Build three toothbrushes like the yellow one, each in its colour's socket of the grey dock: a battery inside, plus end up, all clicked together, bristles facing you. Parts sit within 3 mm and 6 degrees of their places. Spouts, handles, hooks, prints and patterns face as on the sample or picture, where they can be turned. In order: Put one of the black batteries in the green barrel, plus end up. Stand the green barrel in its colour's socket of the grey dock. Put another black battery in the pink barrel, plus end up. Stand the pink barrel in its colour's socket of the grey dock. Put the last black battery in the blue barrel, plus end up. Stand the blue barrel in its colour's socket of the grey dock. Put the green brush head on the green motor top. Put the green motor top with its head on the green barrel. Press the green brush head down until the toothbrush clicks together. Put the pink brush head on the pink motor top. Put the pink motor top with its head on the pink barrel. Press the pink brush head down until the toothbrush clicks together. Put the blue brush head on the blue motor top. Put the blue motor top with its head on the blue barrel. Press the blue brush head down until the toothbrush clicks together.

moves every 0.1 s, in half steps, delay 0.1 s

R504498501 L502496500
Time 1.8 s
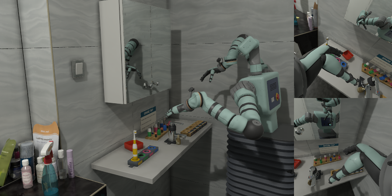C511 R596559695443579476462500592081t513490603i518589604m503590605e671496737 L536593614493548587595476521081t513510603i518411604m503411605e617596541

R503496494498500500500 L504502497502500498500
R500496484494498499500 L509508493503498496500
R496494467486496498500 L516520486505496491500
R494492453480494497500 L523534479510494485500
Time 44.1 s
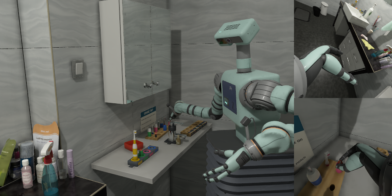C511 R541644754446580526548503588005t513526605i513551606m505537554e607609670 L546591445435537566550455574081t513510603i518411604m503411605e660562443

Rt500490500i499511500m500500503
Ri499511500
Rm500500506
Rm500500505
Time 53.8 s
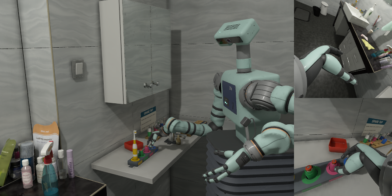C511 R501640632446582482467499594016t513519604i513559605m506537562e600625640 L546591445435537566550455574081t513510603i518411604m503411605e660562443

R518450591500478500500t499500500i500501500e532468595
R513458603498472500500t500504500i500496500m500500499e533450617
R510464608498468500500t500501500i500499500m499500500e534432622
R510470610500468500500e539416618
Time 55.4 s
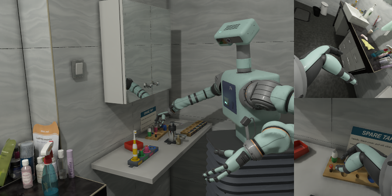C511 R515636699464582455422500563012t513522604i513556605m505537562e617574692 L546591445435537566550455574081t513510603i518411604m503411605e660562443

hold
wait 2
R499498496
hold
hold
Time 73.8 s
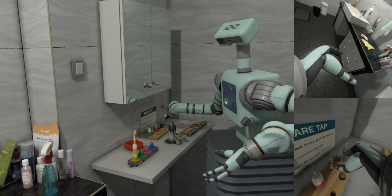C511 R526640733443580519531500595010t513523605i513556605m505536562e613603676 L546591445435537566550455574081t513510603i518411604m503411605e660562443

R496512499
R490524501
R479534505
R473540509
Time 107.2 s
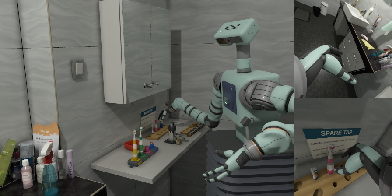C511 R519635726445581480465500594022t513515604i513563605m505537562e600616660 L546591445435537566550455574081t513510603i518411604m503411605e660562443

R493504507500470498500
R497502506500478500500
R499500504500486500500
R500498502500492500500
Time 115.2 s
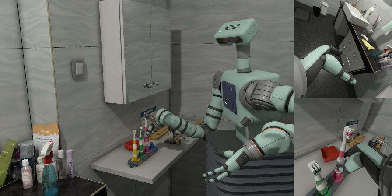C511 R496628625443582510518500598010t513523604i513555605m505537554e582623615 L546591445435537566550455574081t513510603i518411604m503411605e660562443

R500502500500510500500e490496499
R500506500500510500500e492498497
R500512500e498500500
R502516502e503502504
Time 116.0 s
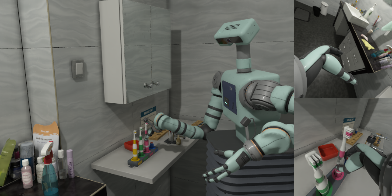C511 R495634624444582513523500597010t513523604i513555605m505537554e581623616 L546591445435537566550455574081t513510603i518411604m503411605e660562443

Rt501505499i501495499m500500499
Rt499500500i500501500m500499500
Rt499499500m500499501
Rt499498500i500502500m500500501
Rt499498500i500502500
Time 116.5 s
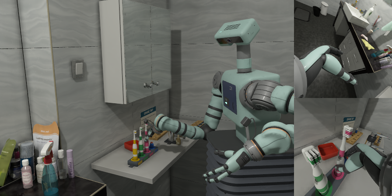C511 R496635624444582513523500597012t514522604i513557605m505537553e582624616 L546591445435537566550455574081t513510603i518411604m503411605e660562443

Rt499494500i500505500m500500501
Ri500505500m500500504
Ri500503500m500500505
Rm500500505
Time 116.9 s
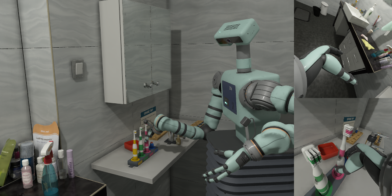C511 R495635624444582513523500597020t513516604i513562605m505537557e582624616 L546591445435537566550455574081t513510603i518411604m503411605e660562443

Rm500500505
hold
hold
R508488499
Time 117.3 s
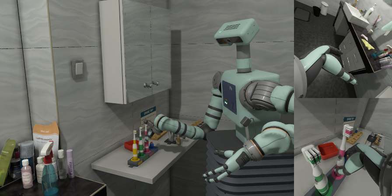C511 R495635624444582513523500597021t513516604i513562605m505537562e582624616 L546591445435537566550455574081t513510603i518411604m503411605e660562443

R518474498t500503500i499498500
R528460500499494496500t500505500i499496500e510502497
R534450500499486490500i500496500e510502503
R534446502498478486500t500504500i500495500e506502501
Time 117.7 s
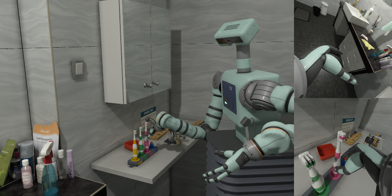C511 R500629624445583511520500598017t513519604i512560605m505537562e584624615 L546591445435537566550455574081t513510603i518411604m503411605e660562443

R531446506498474482500t500504500i500495500e498500502
R525444507499474476500i500495500e482496498
R521440509499476474500t500504500i500495500e468488486
R515436508501476474500t500504500i501495500e458482470
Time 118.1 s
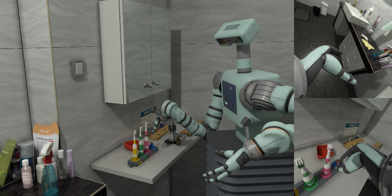C511 R507615625460592499499500600009t513523604i513554605m505537562e581623614 L546591445435537566550455574081t513510603i518411604m503411605e660562443

R507434507504478472500i501495500e450474447
R495438505504478472500t500504500i501495500e444466434
R482446502503476474500t500504500i500495500e441460444
R462458501505472478500t500504500i500495500e439462472
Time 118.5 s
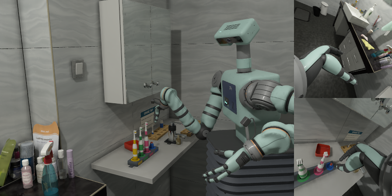C511 R508604625478597496483500599003t513527604i514548606m505537562e569616602 L546591445435537566550455574081t513510603i518411604m503411605e660562443

R447472501504470484500t499504500i500495500
R449494501503472496500t500504500i501495499
R461512503499474506500t500504500e494510562
R477520503497482508500t500504500e506516561
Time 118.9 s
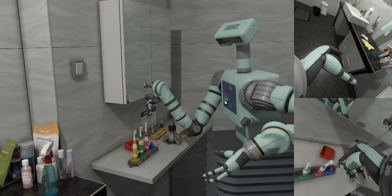C511 R496601625487599494460500592000t513532605i514543605m505537562e561613608 L546591445435537566550455574081t513510603i518411604m503411605e660562443

R490520503497490506500t500505500
R496512499t500504499i500497499
R500504500t500504498i500495498m500500498
Rt501504498m500500497
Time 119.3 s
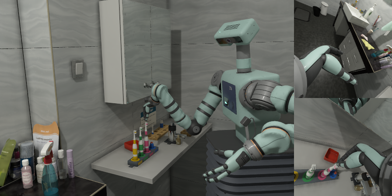C511 R495604625485599493456500590000t513534605i514543605m505537562e563615613 L546591445435537566550455574081t513510603i518411604m503411605e660562443

hold
Rm500500497
R503506504500498502500
R504514503
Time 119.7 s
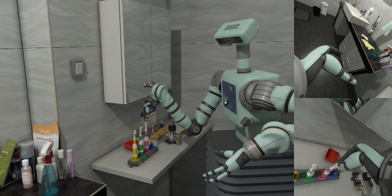C511 R495604625485599493456500590000t513534604i514542605m505537558e563615615 L546591445435537566550455574081t513510603i518411604m503411605e660562443

R504518503498498500500t500504499i501496499
R504518501
R504520501t500506498i501494498
R502526502t501512496i501490496m500500499
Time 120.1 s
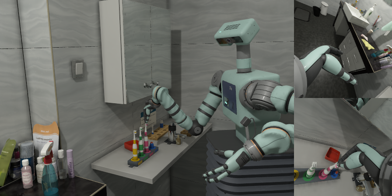C511 R496608625484598492455500589000t512533605i515541605m505537557e566617617 L547591444435537566550455574081t513510603i518411604m503411605e660562443

R499530504t502515494i502487494m500500498
R497528506i502488495m500500497
R496530503
Rm500500498
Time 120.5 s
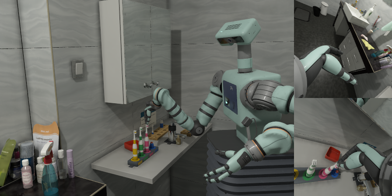C511 R496609625483598492455500589000t513534604i516540605m505537555e567617618 L547591444434536566550455574081t513510603i518411604m503411605e660562443

Rt501511497i500493497m500501498
Rt500510497i499494497m500501500
R494526503
R494514503t502516495i501488495
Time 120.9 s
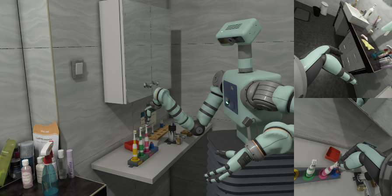C511 R496609625484598492455500589000t511533604i514540604m505538554e567617618 L547591444434536566550455574081t513510603i518411604m503411605e660562443

R495498505
R502476518500500502500t502509497i501494498m500499502
R515458536499500506500t502497499i497505500m500499505e492494503
R534468565497500508500t502489500i497514501m500499507e508504529
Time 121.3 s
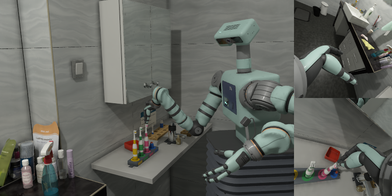C511 R496605629483598491455500589000t511534605i515541605m505537556e565617617 L546591445435537566549455574081t513510603i518411604m503411605e660562444

R545488591494500511500t502490500i498514501m500500506e532516561
R545504605492500513500i499511499e550520581
R540514608492500513500t500496500i499506499e562516595
R532520609494498513500e575508603
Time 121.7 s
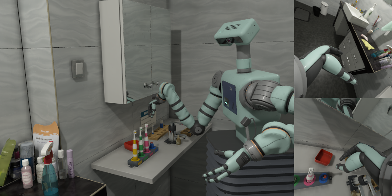C511 R504604647475596487454501589008t513524604i514554605m505537562e575620633 L546591445435537566550455574081t513510603i518411604m503411605e660562444

R528524607494498513500e585500602
R526528606492498513500e591492593
R522532606492498513500e587488576
R520536606494498513500e581486557
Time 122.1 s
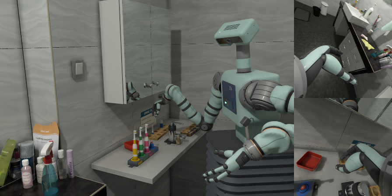C511 R510611673465592480452501588010t513524604i513555605m505537562e594619653 L546591445435537566550455574081t513510603i518411604m503411605e660562443

R519540603494496513500
R515544601492492515500
R513550601492490515500
R511558598492488513500
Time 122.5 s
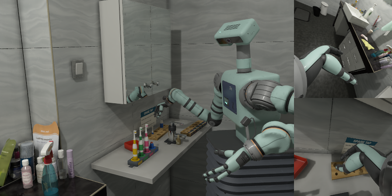C511 R514621695457586473447501585010t513523604i513555605m505537562e606615662 L546591445435537566550455574081t513510603i518411604m503411605e660562443

R508564592492486513500
R501566581494488511500
R495564566495492509500
R491552541495498507500
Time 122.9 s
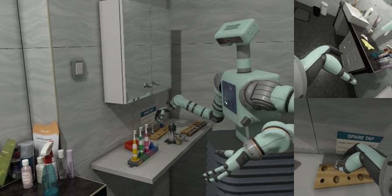C511 R514633711454581465440500580010t513523604i513556605m505537562e607612667 L546591445435537566550455574081t513510603i518411604m503411605e660562443

R489538521
R491520505
R496506499
hold
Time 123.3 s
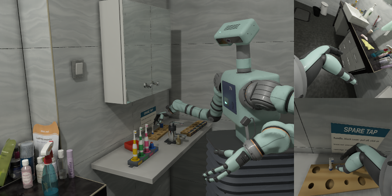C511 R512639716452580464440500580010t513523604i513556605m505537562e604612667 L546591445435537566550455574081t513510603i518411604m503411605e660562443

hold
hold
hold
R498498498
R499498496
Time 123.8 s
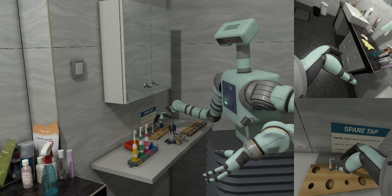C511 R512640716452580464440500580010t513523604i513556605m505537562e604612666 L546591445435537566550455574081t513510603i518411604m503411605e660562443

hold
hold
hold
R496510497
R493524495e488510486
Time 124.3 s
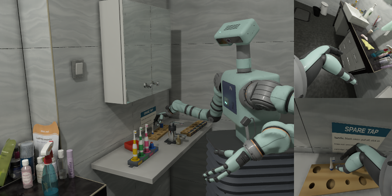C511 R512642715452580464440500580010t513523604i513556605m505537562e603612666 L546591445435537566550455574081t513510603i518411604m503411605e660562443

R483536488e481514479
R476540481e479512479
R476528481
R482514486
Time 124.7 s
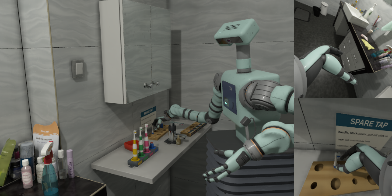C511 R507649711452580463440500580010t513523604i513556605m505537562e599615662 L546591445435537566550455574081t513510603i518411604m503411605e660562443

R491504491
hold
R500498500
Rt500503500i500499500
Rt500505500i500496500
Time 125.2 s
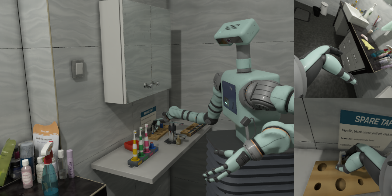C511 R506650711452580464440500580010t513524604i513555605m505537562e598615661 L546591445435537566550455574081t513510603i518411604m503411605e660562443

hold
Rt500504500i500496500
Rt500504500i500496500
Rt500504500i500496500
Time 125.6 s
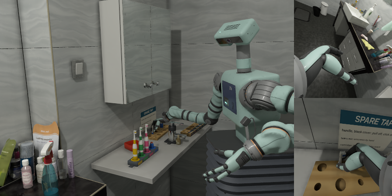C511 R506650711452580464440500580002t513529604i513551605m505537562e598615661 L546591445435537566550455574081t513510603i518411604m503411605e660562443

Rt500504500i501496500
Rt500502499i500498499
Rt500506498i501494498m500500499
Rt501510496i502491496m500500497
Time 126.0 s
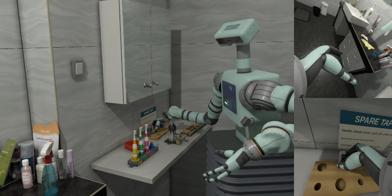C511 R506649711452580464440500580000t513530604i513549605m505537562e598615661 L546591445435537566550455574081t513510603i518411604m503411605e660562443

Rt501510496i502490496
Rt501511496m500500497
Ri501490497m500500497
hold
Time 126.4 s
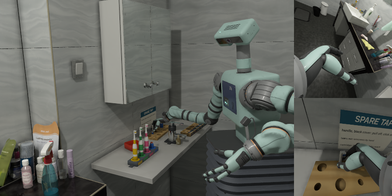C511 R506650711452580464440500580000t513531604i514548605m505537558e598615661 L546591445435537566550455574081t513510603i518411604m503411605e660562443

Rm500500497
R500494500
R500484500
R502472502500502500500m500500498
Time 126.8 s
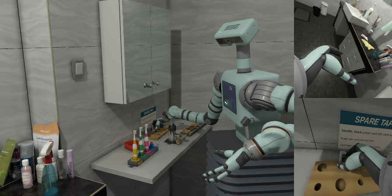C511 R506648711452580464440500580000t513531604i513548605m505537556e598615662 L546591445435537566550455574081t513510603i518411604m503411605e660562443

R503456504500508500500
R507446505500514500500
R511450508500522500500m500501498
R513460512500530500500
